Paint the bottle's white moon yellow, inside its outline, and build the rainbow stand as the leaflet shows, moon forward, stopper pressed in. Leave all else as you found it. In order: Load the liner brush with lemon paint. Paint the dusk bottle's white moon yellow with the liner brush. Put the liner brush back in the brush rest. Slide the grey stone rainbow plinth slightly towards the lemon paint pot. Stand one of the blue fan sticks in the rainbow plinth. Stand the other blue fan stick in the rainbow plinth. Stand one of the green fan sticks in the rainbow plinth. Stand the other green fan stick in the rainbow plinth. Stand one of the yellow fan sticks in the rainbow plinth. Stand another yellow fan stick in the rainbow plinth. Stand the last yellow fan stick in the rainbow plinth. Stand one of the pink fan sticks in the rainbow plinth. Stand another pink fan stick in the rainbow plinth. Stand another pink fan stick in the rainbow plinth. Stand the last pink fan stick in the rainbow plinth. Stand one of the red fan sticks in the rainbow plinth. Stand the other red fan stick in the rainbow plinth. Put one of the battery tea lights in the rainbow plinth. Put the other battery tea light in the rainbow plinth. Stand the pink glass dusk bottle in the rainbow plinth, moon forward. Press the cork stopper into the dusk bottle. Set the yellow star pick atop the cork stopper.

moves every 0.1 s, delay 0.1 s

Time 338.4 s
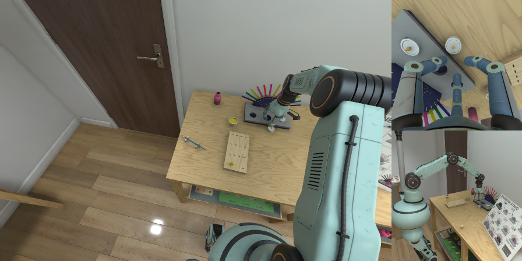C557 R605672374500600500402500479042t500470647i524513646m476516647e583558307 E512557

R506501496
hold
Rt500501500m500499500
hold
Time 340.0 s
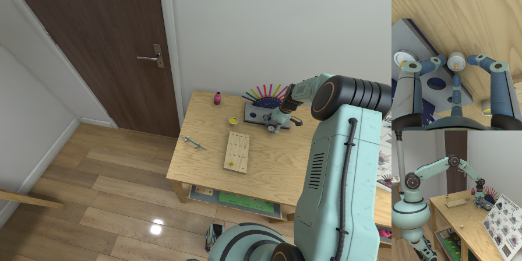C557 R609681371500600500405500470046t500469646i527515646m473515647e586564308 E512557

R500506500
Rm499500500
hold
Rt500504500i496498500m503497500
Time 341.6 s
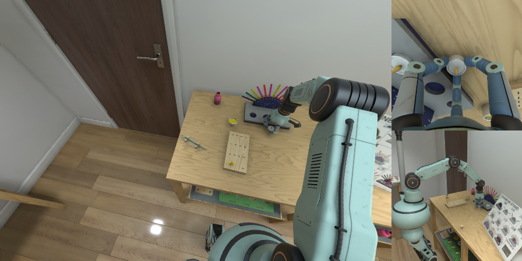C557 R609684371500600500405500470033t500475646i521512646m480512646e586566308 E512557

Ri492495496
Rm509494496
Ri491495496m509494496
R500498500t500508497
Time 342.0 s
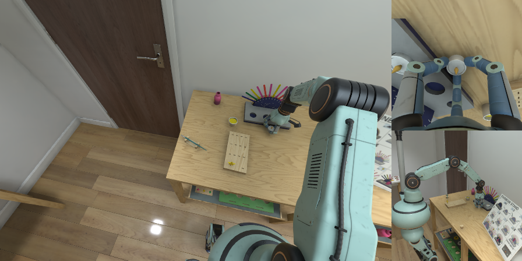C557 R609684371500600500405500470033t500475646i521512646m480512646e586566308 E512557

R500492500m510494495
R500485500i490495496
R500483500
R500485499499499500500m510493496
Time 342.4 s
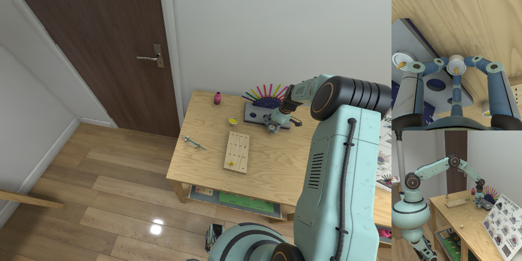C557 R609681371500600500405500470033t500475646i521512646m480512646e586563308 E512557

R500491500t500509497
R500497500i489494496
Rm511493495
Rm512493495
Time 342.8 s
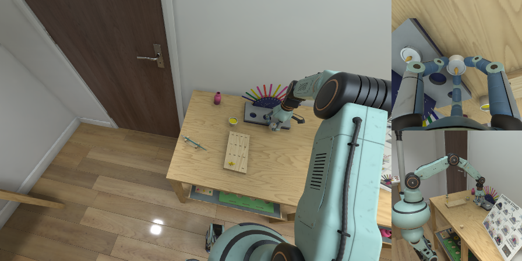C557 R609677371500600500405500469032t500475646i521512646m480512646e585561307 E512557

hold
hold
hold
hold
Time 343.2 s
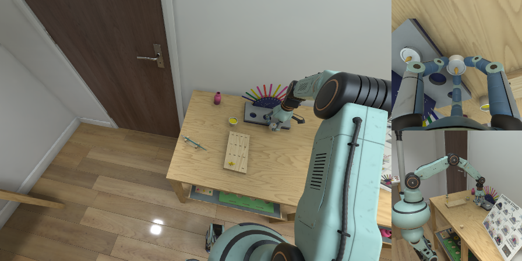C557 R609677371500600500405500469032t500475646i521512646m480512646e585561307 E512557

R493492507500503500500
R484485515500506500500
R474483526500508500500
R467486534500511500500
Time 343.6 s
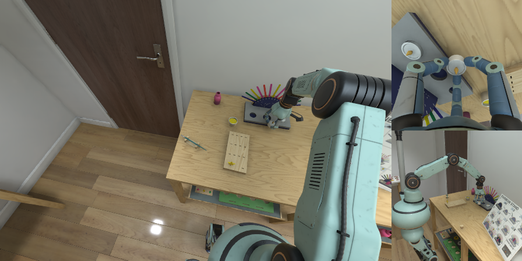C557 R607674373500600500404500472032t500475646i521512646m480512646e583560307 E512557

R465497538501512500500
R466508537501511500500
R475513528500509500500
R484511519500506500500
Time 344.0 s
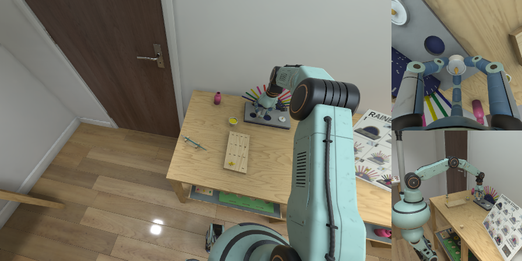C557 R592672389500600500401500489032t500475646i521512646m480512646e575570313 E512557

R492506509
hold
R500500500501500500500
hold
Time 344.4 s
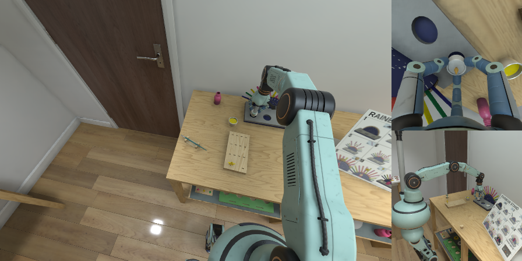C557 R587675394500600499400500495032t500475646i521512646m480512646e573578316 E512557

hold
hold
hold
hold
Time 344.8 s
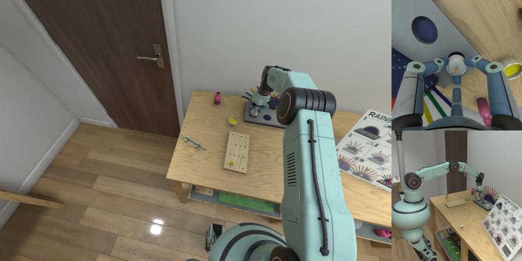C557 R587675394500600500400500495032t500475646i521512646m480512646e573577316 E512557

hold
hold
R500501500
R500503500
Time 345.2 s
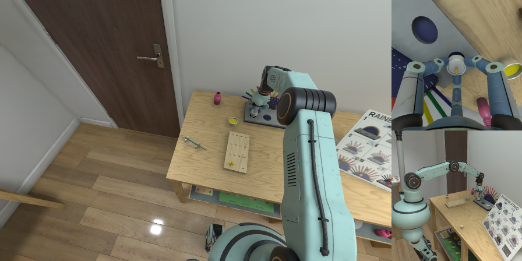C557 R587675394500600500400500495032t500475646i521512646m480512646e573577316 E512557

R500504500
R500504500
R500504500
R500505500
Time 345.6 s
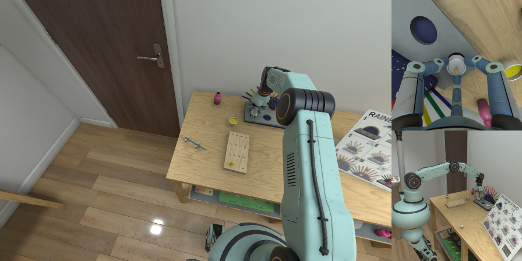C557 R587676394500600500400500495032t500475646i521512646m480512646e573578316 E512557

R500505500
R500505500
R500504500
R500504500
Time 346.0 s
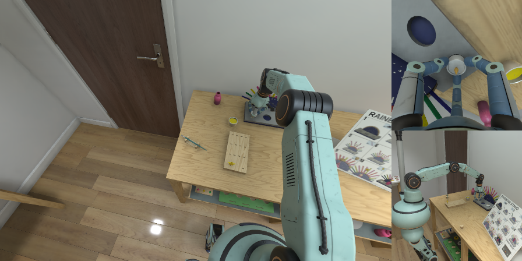C557 R587678394500600500400500495032t500475646i521512646m480512646e573580316 E512557

R500504500
R500503500
hold
hold
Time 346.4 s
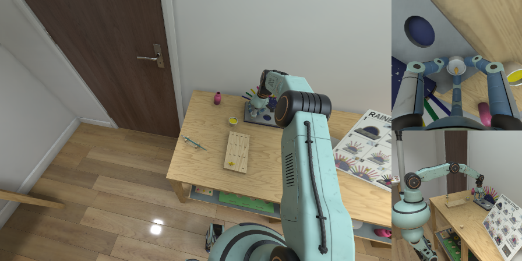C557 R587680394500600500400500495032t500475646i521512646m480512646e573581316 E512557

hold
hold
hold
hold
